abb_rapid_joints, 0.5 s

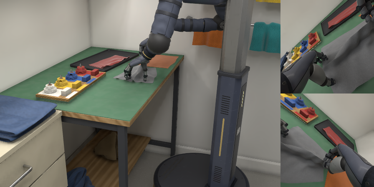R joints -3 16 -35 104 -6 -58 30, 418 -89 68, 0 0 -100, 98 20 0, 0, tips 16 43 122, 21 56 124, 4 54 124, -12 52 122, -28 54 109. L joints 4 26 -61 99 -22 -70 82, 358 101 17, 0 0 -100, -98 -20 0, 74, tips 15 -6 125, 21 -92 126, 4 -99 125, -13 -94 121, -27 -95 107. Torso joints 896. Base. Camera -512 1481 596, 49 -79 -38, -85 -53 0
T_ROB_R: MoveAbsJ [-3.2,16.3,-34.9,103.6,-6.2,-58.4,30.3], vmax, fine, tool0;
T_ROB_R: g_MoveTo 0.0;
T_ROB_R: Set_thumb [15.8,42.9,122.1];
T_ROB_R: Set_index [21.5,56.2,124.3];
T_ROB_R: Set_middle [3.9,54.4,124.0];
T_ROB_R: Set_ring [-12.2,52.1,121.6];
T_ROB_R: Set_little [-27.8,54.3,109.3];
T_ROB_L: MoveAbsJ [3.7,25.6,-61.5,99.2,-22.0,-69.9,82.3], vmax, fine, tool0;
T_ROB_L: g_MoveTo 73.8;
T_ROB_L: Set_thumb [15.4,-6.3,125.4];
T_ROB_L: Set_index [20.9,-91.7,125.9];
T_ROB_L: Set_middle [3.9,-98.6,125.1];
T_ROB_L: Set_ring [-12.7,-94.4,121.1];
T_ROB_L: Set_little [-27.4,-94.7,107.1];
Set_torso [895.9];
Set_base [0.0,0.0,0.0];

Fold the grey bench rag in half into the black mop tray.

T_ROB_R: Set_thumb [16.1,50.1,119.3];
T_ROB_R: Set_index [20.8,51.8,123.0];
T_ROB_R: Set_middle [4.0,53.4,123.5];
T_ROB_R: Set_ring [-12.3,52.8,121.6];
T_ROB_R: Set_little [-27.6,55.2,109.3];
T_ROB_L: MoveAbsJ [4.0,26.0,-61.0,100.9,-21.1,-71.1,81.2], vmax, fine, tool0;
T_ROB_L: g_MoveTo 66.3;
T_ROB_L: Set_thumb [15.4,-12.4,124.7];
T_ROB_L: Set_index [20.9,-89.5,125.5];
T_ROB_L: Set_middle [4.0,-92.9,125.3];
T_ROB_L: Set_ring [-12.7,-87.5,122.1];
T_ROB_L: Set_little [-27.5,-89.9,109.0];
